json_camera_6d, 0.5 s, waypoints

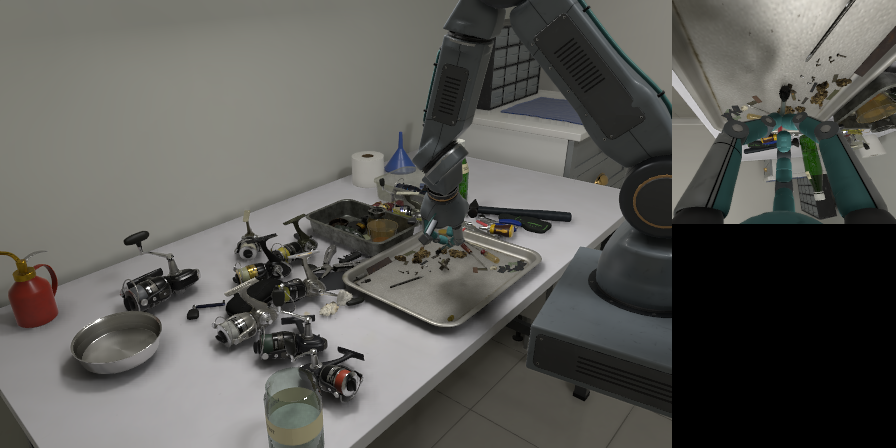R 238 31 1161, 21 60 78, -49 -62 61, 7, tips 0 -10 147, 6 1 145, -16 9 146. Camera 619, -4 -91 -41
{"arm": {"position": [0.238, 0.031, 1.161], "rotation": [-0.846, 0.508, -0.164, -0.492, -0.621, 0.610], "gripper": 0.007, "thumb": [0.000, -0.010, 0.147], "index": [0.006, 0.001, 0.145], "middle": [-0.016, 0.009, 0.146]}}

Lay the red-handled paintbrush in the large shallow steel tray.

{"arm": {"position": [0.265, 0.122, 1.127], "rotation": [-0.794, 0.573, -0.205, -0.549, -0.529, 0.647], "gripper": 0.004, "thumb": [0.000, -0.008, 0.146], "index": [0.001, -0.004, 0.141], "middle": [-0.015, 0.009, 0.147]}}
